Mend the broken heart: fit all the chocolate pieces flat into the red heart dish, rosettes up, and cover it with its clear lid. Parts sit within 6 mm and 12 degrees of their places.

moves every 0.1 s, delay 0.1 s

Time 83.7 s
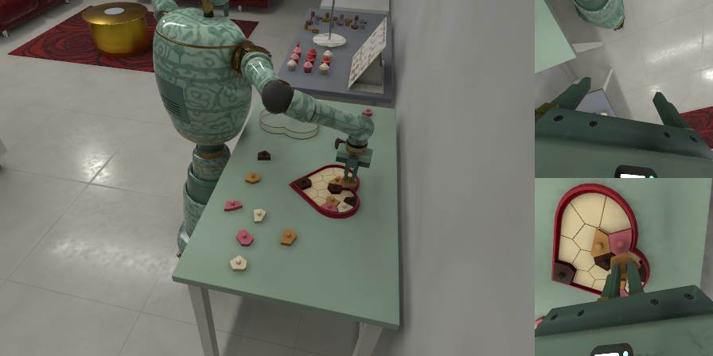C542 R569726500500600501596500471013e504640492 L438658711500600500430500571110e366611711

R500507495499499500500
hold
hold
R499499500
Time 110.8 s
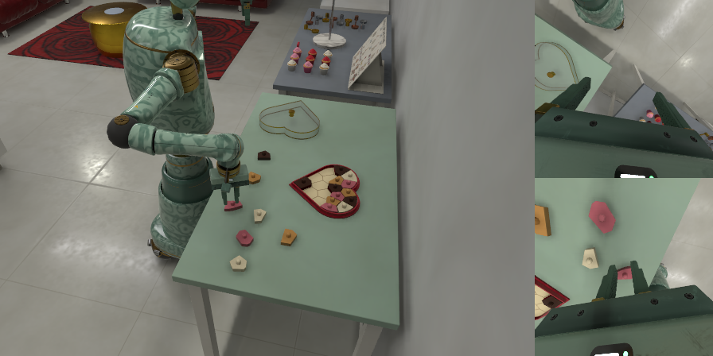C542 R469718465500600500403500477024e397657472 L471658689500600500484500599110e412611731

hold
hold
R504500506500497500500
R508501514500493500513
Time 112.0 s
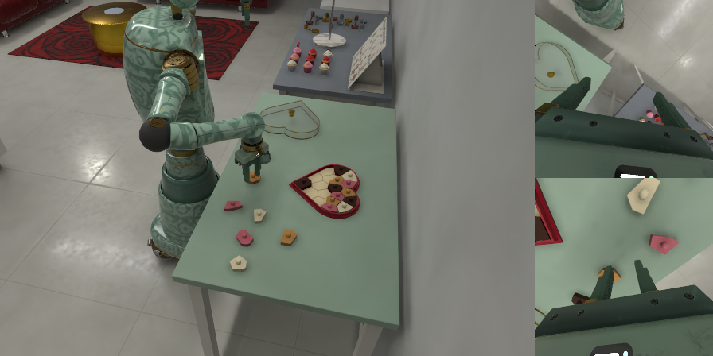C542 R486723501499600500431499428037e421656467 L471658689500600500484500599110e412611731

R514505555500476500500
R513505555500476500500
R512506555501476500500
R510506555501476500500
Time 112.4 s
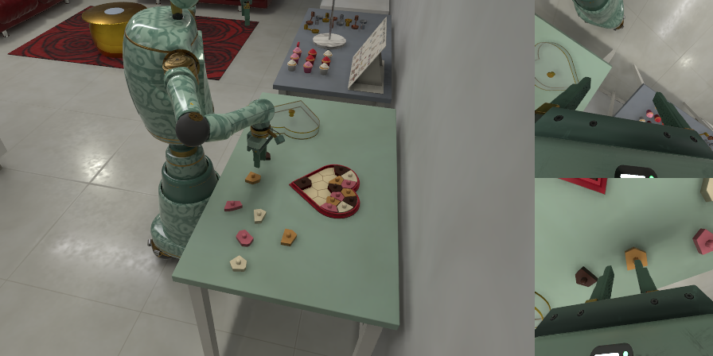C542 R491726525499600499461499408037e446653469 L471658689500600500484500599110e412611731

R508506553501477500500e557494526
R506505549501479499500
R504505536501485499500
R501505523501491500500
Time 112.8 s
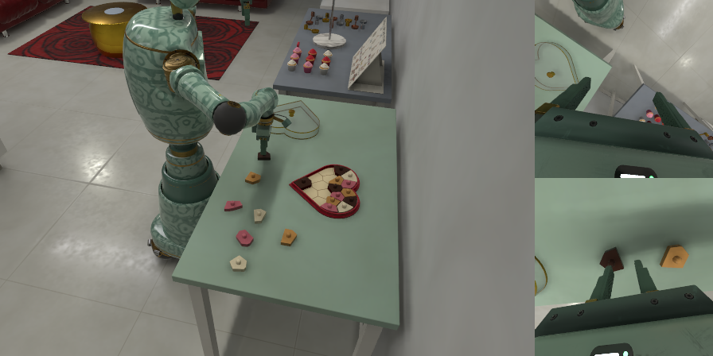C542 R494728547500600499493499400037e470651481 L471658689500600500484500599110e412611731

R500503511501496500500
hold
hold
hold
R500508500
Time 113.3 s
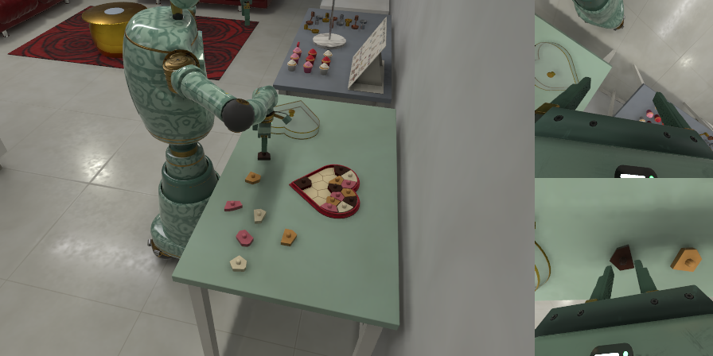C542 R494730551500600500498500400037e476652485 L471658689500600500484500599110e412611731

R500517501
R500519501
R500516500
R499510500
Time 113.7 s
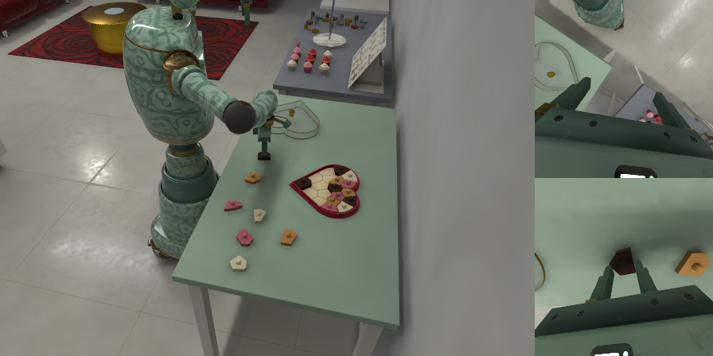C542 R494735552500600500498500400037e477654486 L471658689500600500484500599110e412611731

R499503500500500500463
hold
hold
R500500500
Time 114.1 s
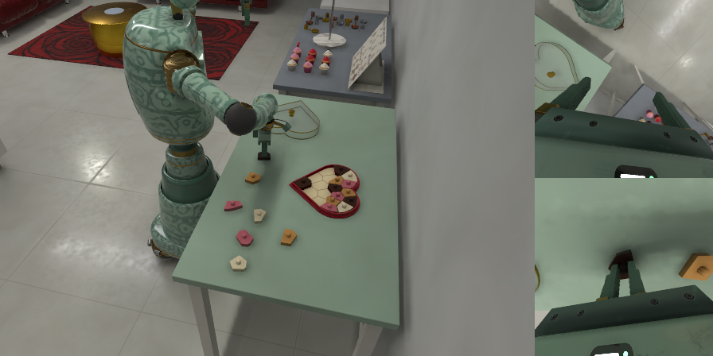C542 R494738552500600500498500400014e478655487 L471658689500600500484500599110e412611731

R501497499
R504484494500502500500
R509471488500505500500
R519469476500511500500
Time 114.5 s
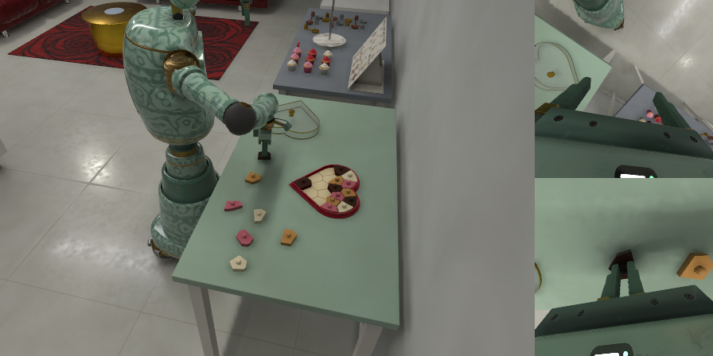C542 R495737551499600500498500400013e476654486 L471658689500600500484500599110e412611731

R527476465500516500500
R533487458500519500500
R535496455499520500500
R536499454499520500500
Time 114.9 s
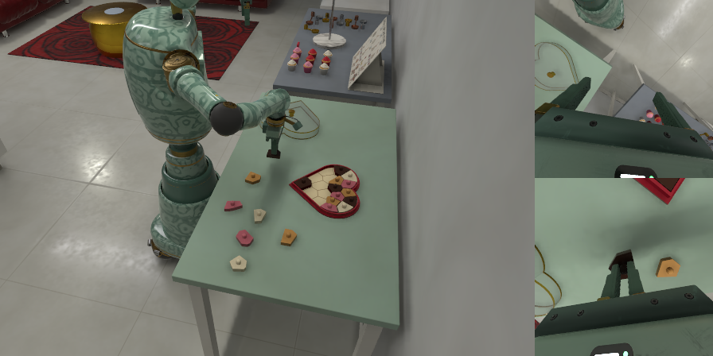C542 R506725537499600500476500403013e467651479 L471658689500600500484500599110e412611731

R536500454499520499500e495497497
R536500454499520499500
R536500453499520499500
R535500453499520499500
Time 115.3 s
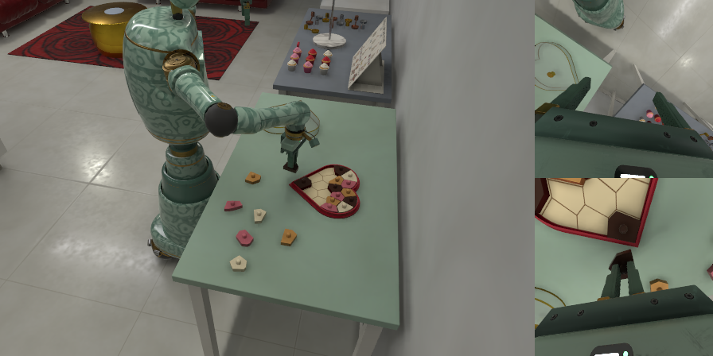C542 R522725518499600501448500414013e465650477 L471658689500600500484500599110e412611731

R536500454499520499500
R535500456498519500500
R531501460498517500500
R523507470499513499500
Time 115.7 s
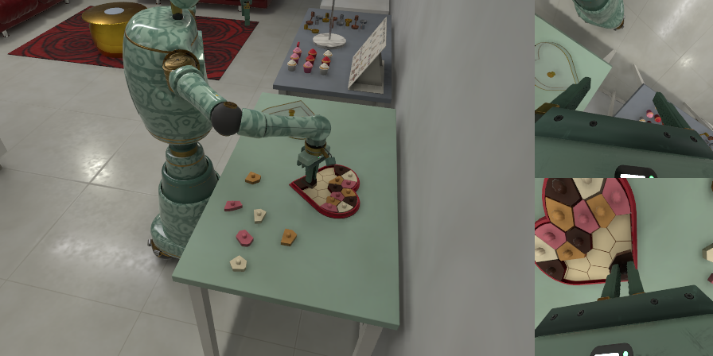C542 R537725498499600501426500433013e470651481 L471658689500600500484500599110e412611731

R514514481499508499500
R507511491499504499500
R502504498499501499500
hold
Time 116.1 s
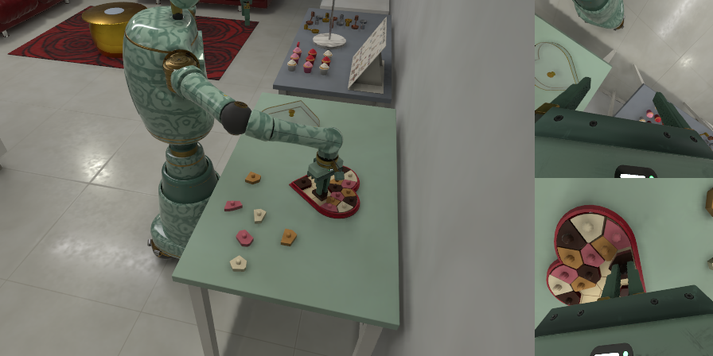C542 R544729489499600501417500444013e475653485 L471658689500600500484500599110e412611731

hold
R498500503
R496502506500499500500
R497505505
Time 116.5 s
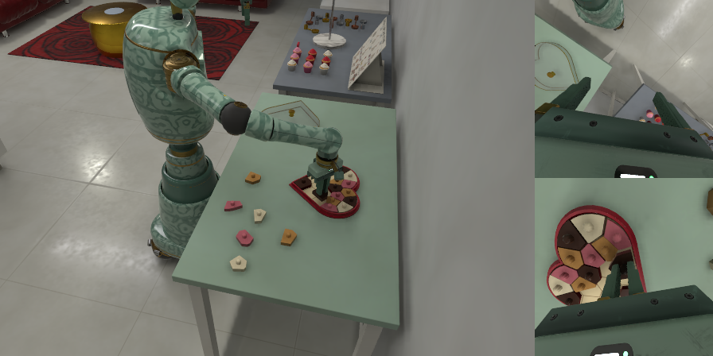C542 R544729490500600500417500444013e475653484 L471658689500600500484500599110e412611731

R498509502
R500510500
R500510499
R500510497
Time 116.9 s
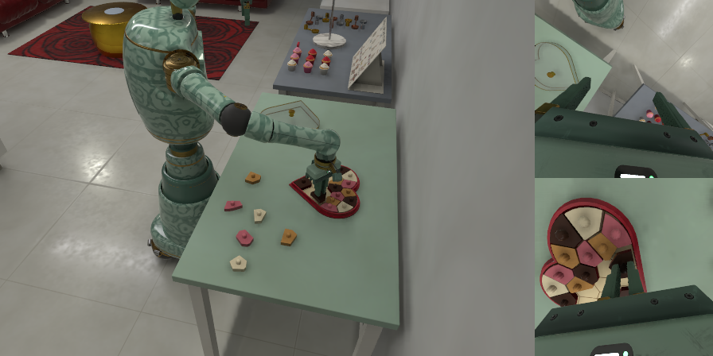C542 R543732491500600500418500443013e475655484 L471658689500600500484500599110e412611731

R500510495
R500507496
R500507497499500500510
hold
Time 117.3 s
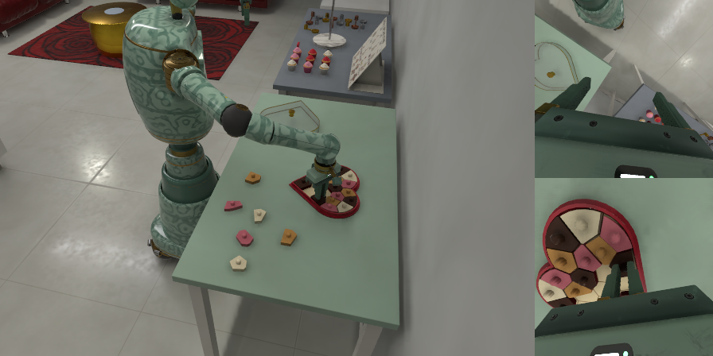C542 R543735491500600501418500443013e475656485 L470658689500600500484500599110e412611731

R500507497
hold
R499497500
R499489500
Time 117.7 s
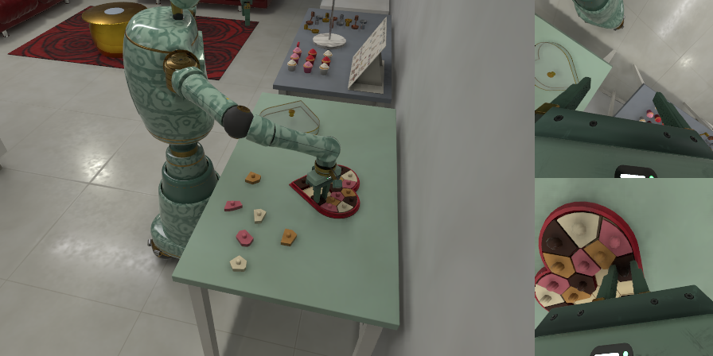C542 R544737490500600500418500443023e476657485 L471658689500600500484500599110e412611731

R499480499
R495480495500499500500
R488485489500498500514
R476492478501497500500
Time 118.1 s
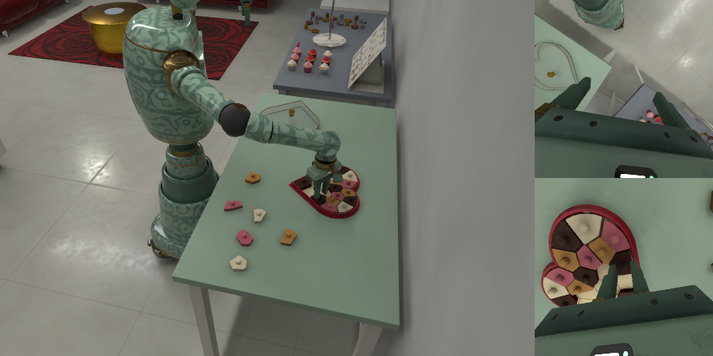C542 R543731489500600500418500443023e474654483 L471658689500600500484500599110e412611731

R467497468501495500500
R460500462500495501500
R458500460500494501500
R458500459500494500500
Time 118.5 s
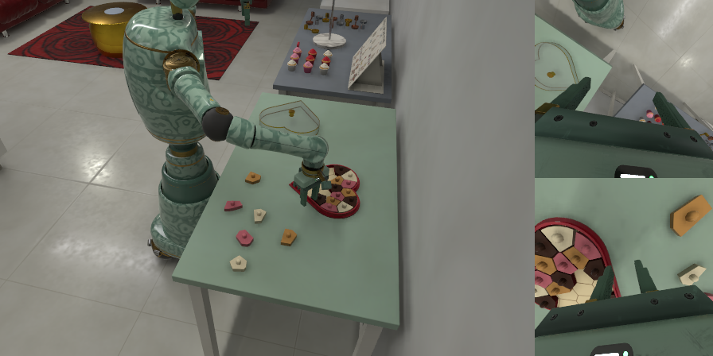C542 R530729476500600500422500438037e460653475 L471658689500600500484500599110e412611731

R458500459500494500500
R457500459500494501500
R457500459500494501500
R457500459500494500500e466502495
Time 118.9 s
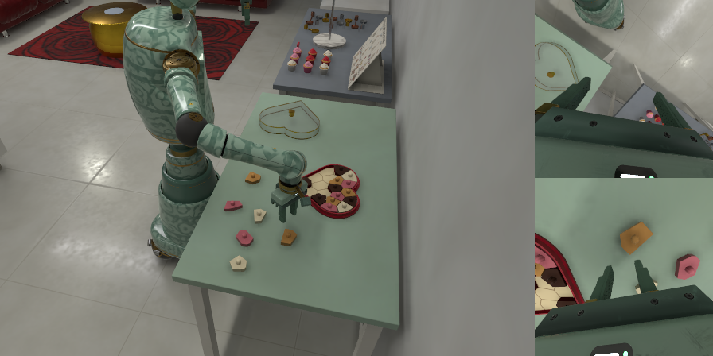C542 R512729458500600500428500431037e444653469 L471658689500600500484500599110e412611731

R458500459500494500500e469504497
R458500459500494500500e474504499
R458500459500494500500e477502499
R459500460500494500500e481501499
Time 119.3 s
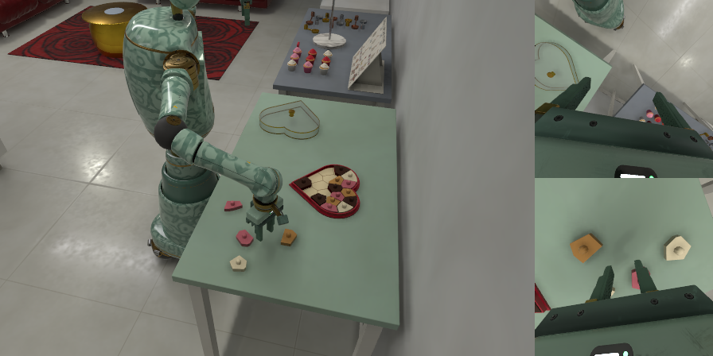C542 R494729439500600500435500424037e430654467 L471658689500600500484500599110e412611731

R463500464500495501500e488501500
R473501473500496501500
R484503484
R493502493499499500500
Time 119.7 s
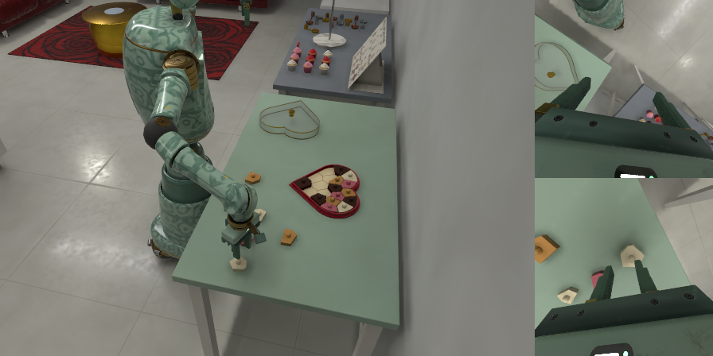C542 R479729424500600501441500420037e424655467 L471658689500600500484500599110e412611731

hold
hold
R500500500
R500501500
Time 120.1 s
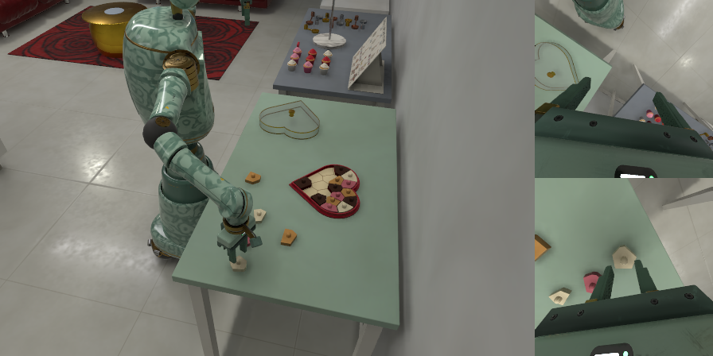C542 R478730422500600500441500419037e424655467 L471658689500600500484500599110e412611731

R500508500
R500515500
R500517499
R500515500
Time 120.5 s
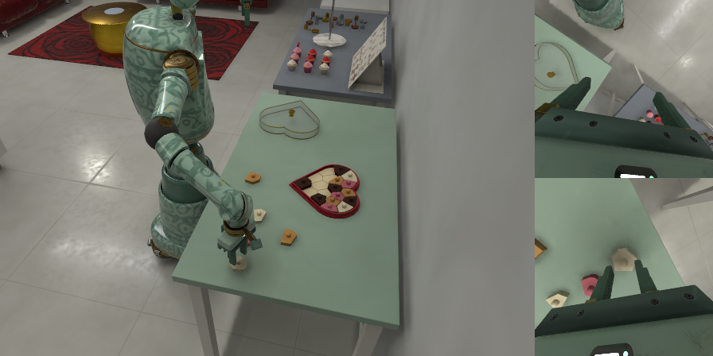C542 R478734422499600500441500419037e425655467 L471658689500600500484500599110e412611731

R499510500
R499504500500500500462
hold
hold
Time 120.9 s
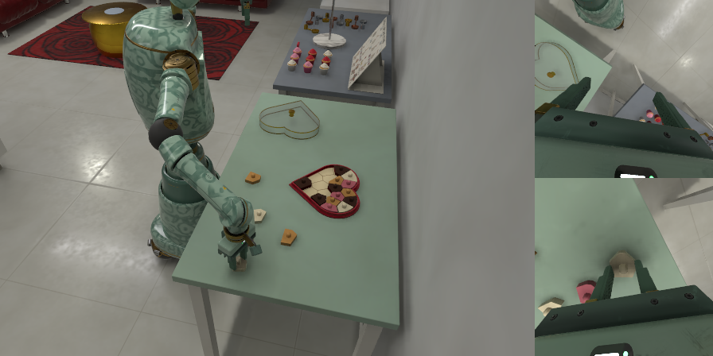C542 R478738422499600500441500419036e427656467 L471658689500600500484500599110e412611731

hold
R501497501
R505484506500501500500
R511471512500502500500
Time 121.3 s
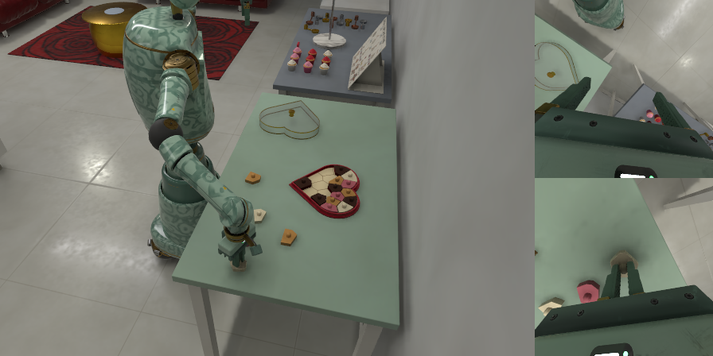C542 R478738422500600500441500419013e427656467 L471658689500600500484500599110e412611731

R521469523500504500500e493496500
R531475533500506500500e502498500
R538485539500507500500e512499500
R540495541501507500500e520499500
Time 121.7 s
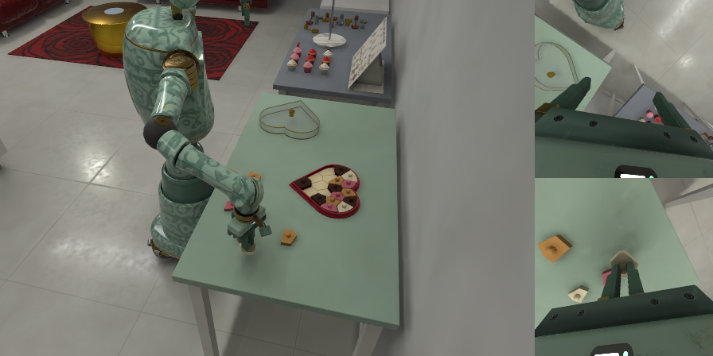C542 R486726432500600499437499423013e425654467 L470658689500600500484500599110e412611731

R540500543501507500500
R540500543500507500500
R540499543500507500500
R540499543500507500500
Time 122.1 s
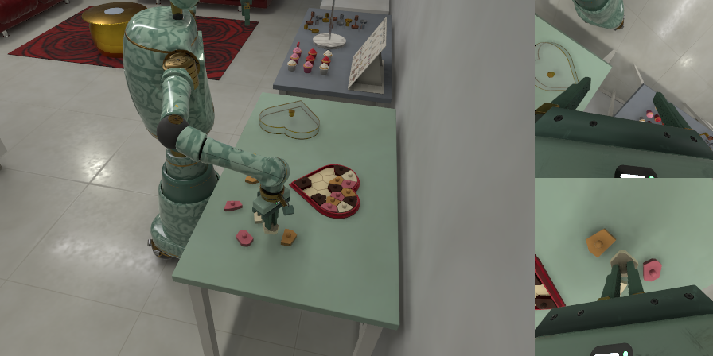C542 R503725450499600499429499430013e435653467 L471658689500600500484500599110e412611731

R540499542500507500500
R540499542500507499500
R540499542500507499500
R539499542500507499500
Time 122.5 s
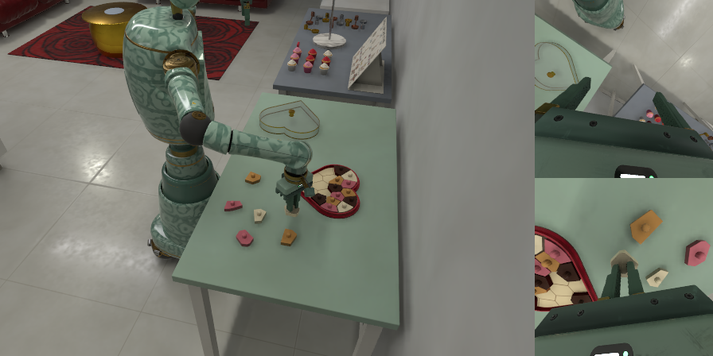C542 R520725469499600499422499438013e450653471 L471658689500600500484500599110e412611731

R539499541500507500500e540498519
R540499541500506500500e541497523
R538499540500506499500e540498525
R534500537500506499500
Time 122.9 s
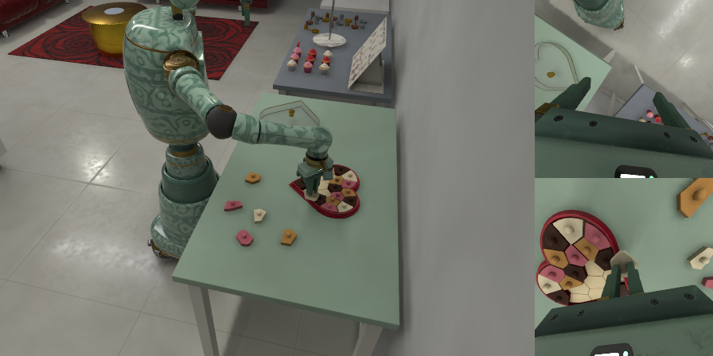C542 R537725487499600500416499446013e468652479 L471658689500600500484500599110e412611731

R525507526500505499500
R515514516
R507511506500501499500
hold
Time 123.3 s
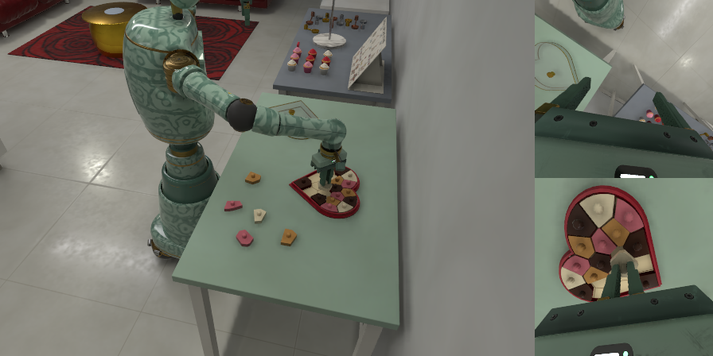C542 R548728500499600500412499452013e479654489 L471658689500600500484500599110e412611731

R499499500
hold
hold
R497499503500499500500
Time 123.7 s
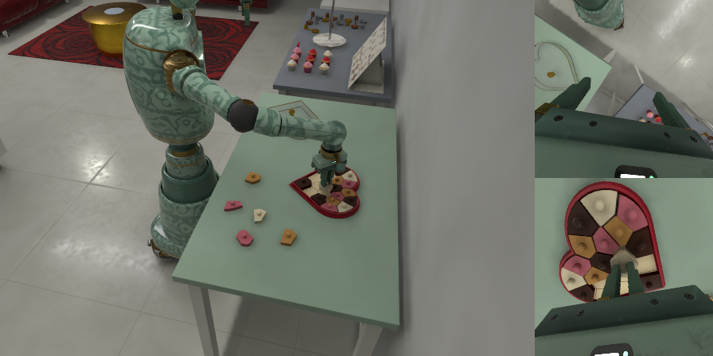C542 R549729500500600500412500453013e480654489 L471658689500600500484500599110e412611731

R495500506500498500500
R496505505
R498509502
R499510500
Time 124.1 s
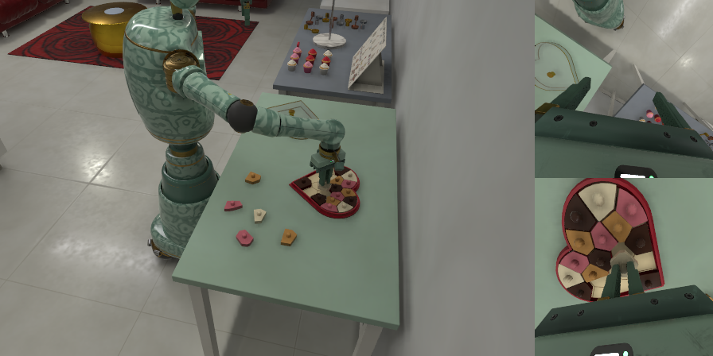C542 R547730502500600500413500451013e479654488 L471658689500600500484500599110e412611731

R500510499
R502510497
R504510494
R504507496
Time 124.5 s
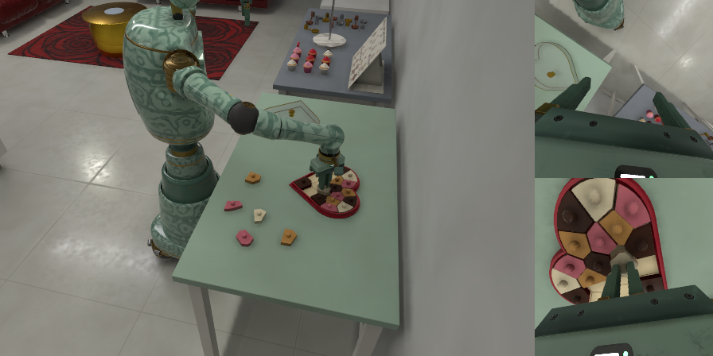C542 R548735501500600500413500451013e480657489 L471658689500600500484500599110e412611731

R501503499500500500511
R499501500
R499498499
R500489500
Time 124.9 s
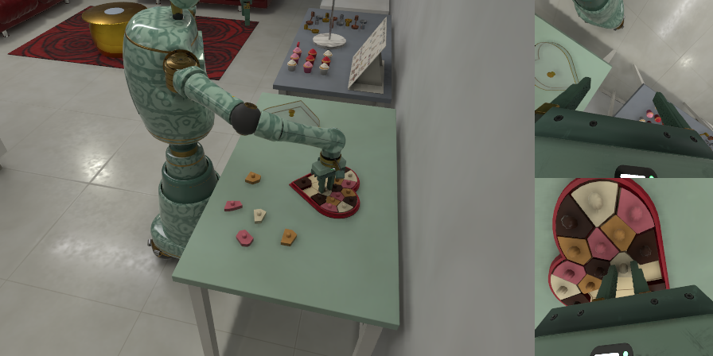C542 R549737500500600500413500451024e481658491 L471658689500600500484500599110e412611731

R499481499500499500508
R495482494500493500500
R491488488500487500500
R489494483500482500500
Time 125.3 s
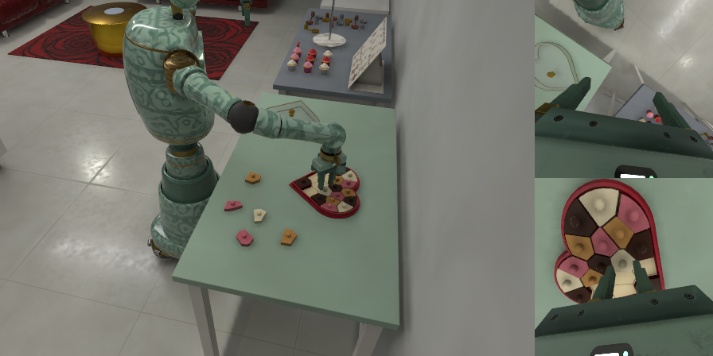C542 R548731499500600500415500447032e479655489 L471658689500600500484500599110e412611731

R488498481500479501500
R490499485500483500500
R494499491500490500500
R497499496
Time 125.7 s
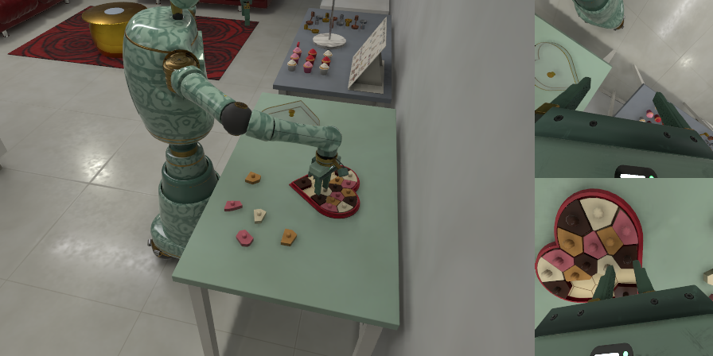C542 R544730492500600500432500427032e474654484 L471658689500600500484500599110e412611731

hold
hold
hold
R500507500500500500494
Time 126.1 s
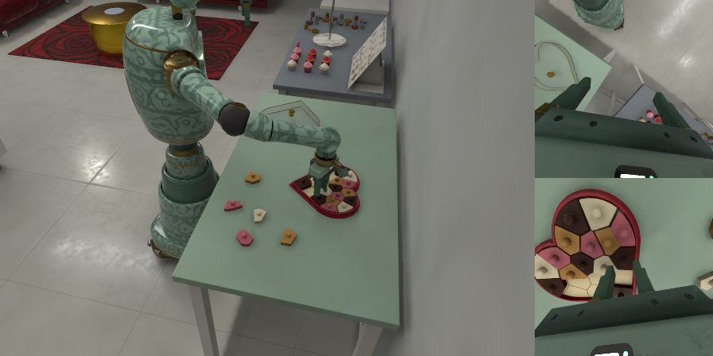C542 R543730491500600500435500424032e474654484 L471658689500600500484500599110e412611731

R500515499
R500517499
R500515500
R500508500
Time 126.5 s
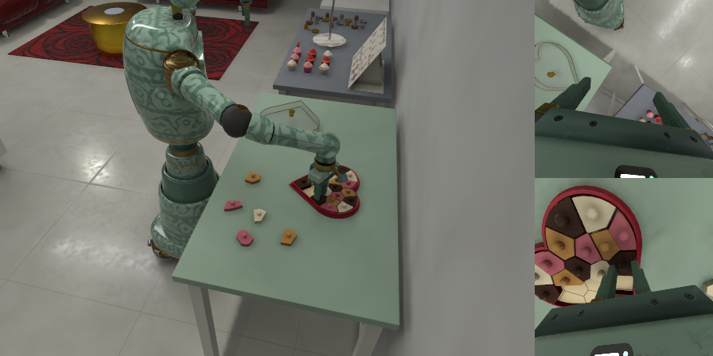C542 R543736491499600500435500424026e475656485 L471658689500600500484500599110e412611731

R500502500
hold
R500500500500500500474
hold
hold
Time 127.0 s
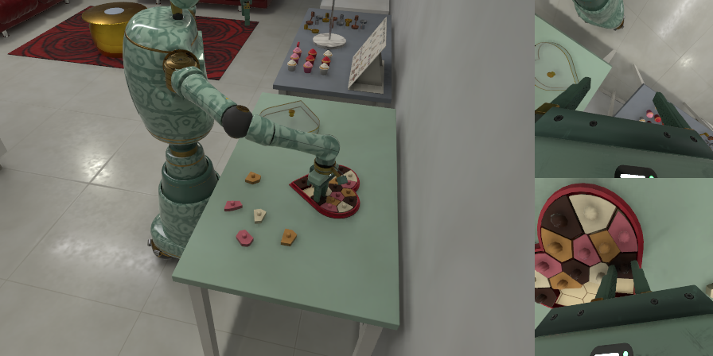C542 R543737491500600500435500424024e476657485 L471658689500600500484500599110e412611731

hold
hold
R499499499500499500500
R500499498
R500499498500499500500
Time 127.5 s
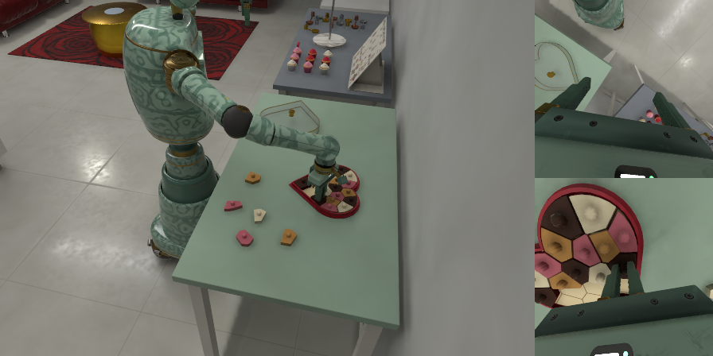C542 R543737490499600500435500424013e476657485 L471658689500600500484500599110e412611731

R500500499500499500511
hold
hold
hold
R499498500
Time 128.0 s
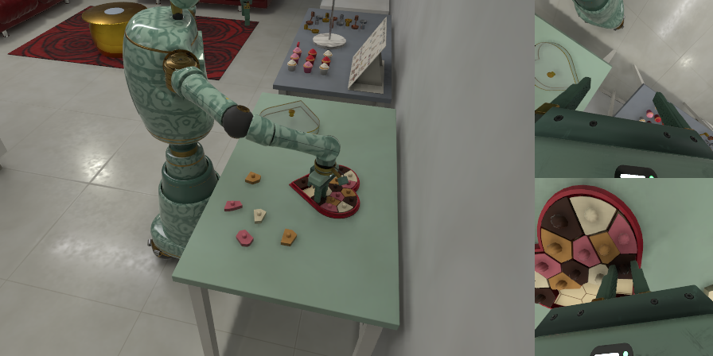C542 R544737490499600500436500423024e476657485 L471658689500600500484500599110e412611731

R499492500
R500485500500500500513
R500481500
R500483500
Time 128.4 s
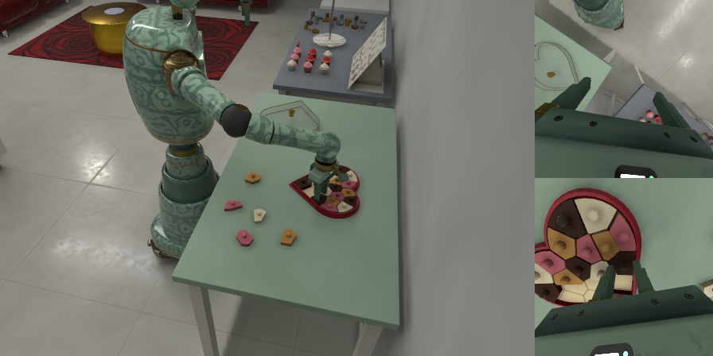C542 R544733490500600500436500423037e475656485 L471658689500600500484500599110e412611731

R500489501
hold
hold
hold
hold
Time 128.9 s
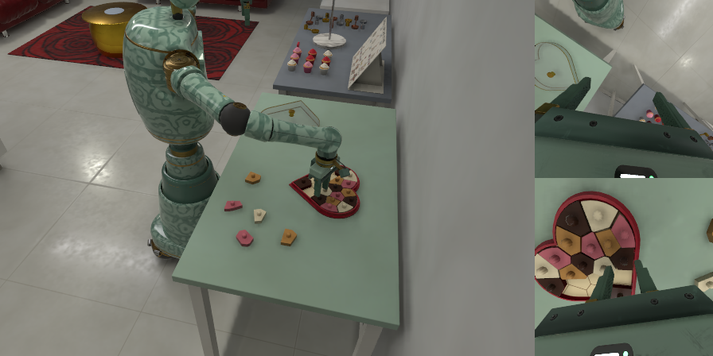C542 R544729490499600500436499423037e474654484 L471658689500600500484500599110e412611731

hold
R493499503
R485499507
R471499514
R459500520
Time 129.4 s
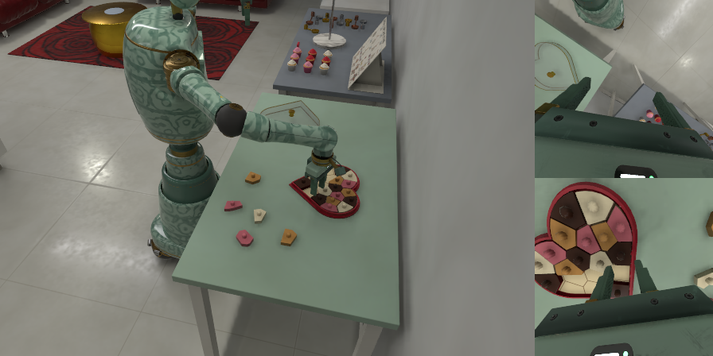C542 R539729492500600499436499423037e472653482 L471658689500600500484500599110e412611731

R452500524501500500500
R449500526
R448500526
R448500526
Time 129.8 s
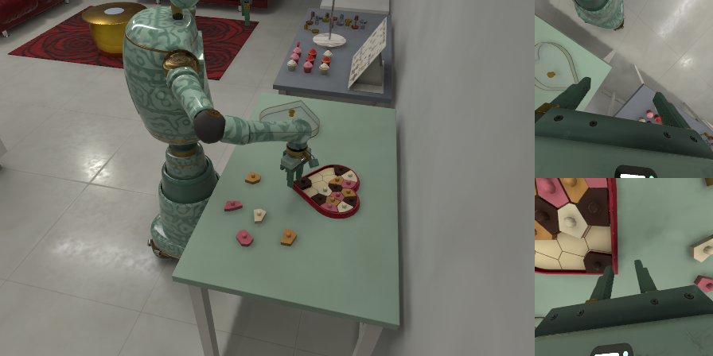C542 R519729502501600499436500423037e457653473 L471658689500600500484500599110e412611731

R448500527
R448500527
R450499525
R454500522501500501500
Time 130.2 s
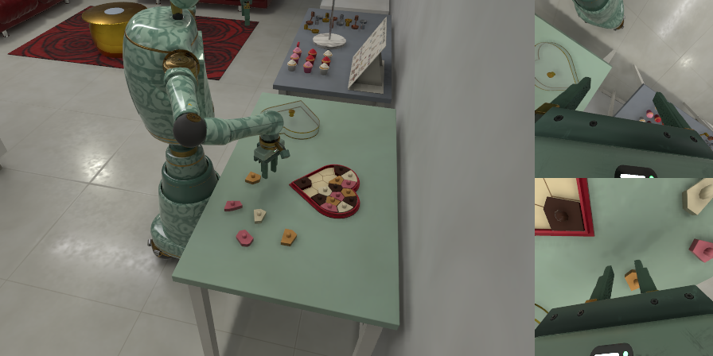C542 R497729513501600499436500423037e444653469 L471658689500600500484500599110e412611731

R467502516
R479503510
R490503505
hold
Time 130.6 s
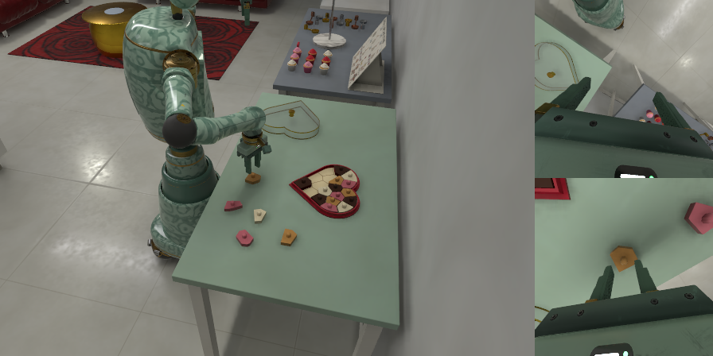C542 R484730518501600500436500423037e437653467 L471658689500600500484500599110e412611731

R499500501
hold
R500501500
R501507498
R502514498
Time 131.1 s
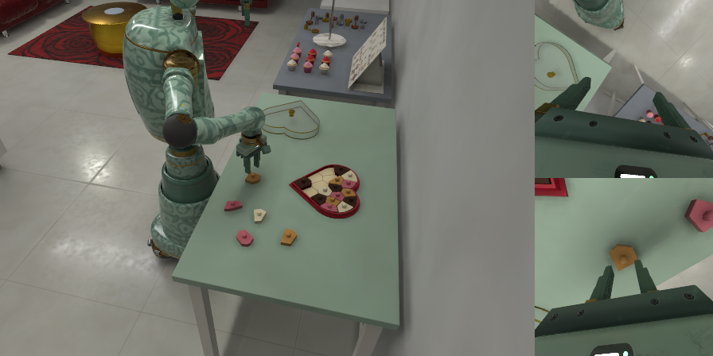C542 R484730519500600500436500423037e437653467 L471658689500600500484500599110e412611731

R502517498
R501516499
R500510500
R500503500500500499463
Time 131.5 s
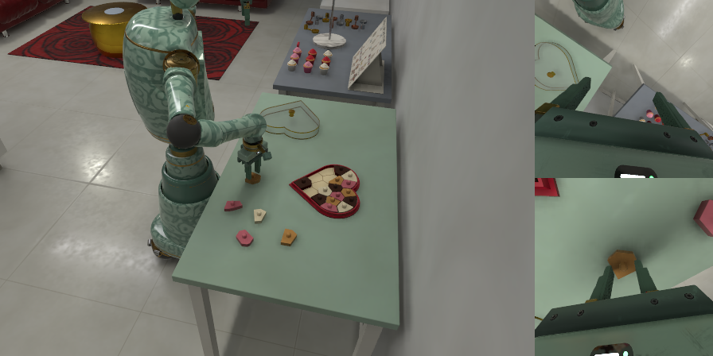C542 R485737518500600500436500423037e440654468 L471658689500600500484500599110e412611731

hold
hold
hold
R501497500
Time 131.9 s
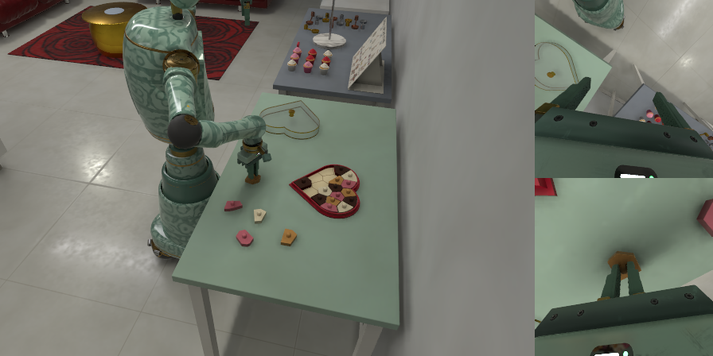C542 R485738518501600500436501423013e440654468 L471658689500600500484500599110e412611731

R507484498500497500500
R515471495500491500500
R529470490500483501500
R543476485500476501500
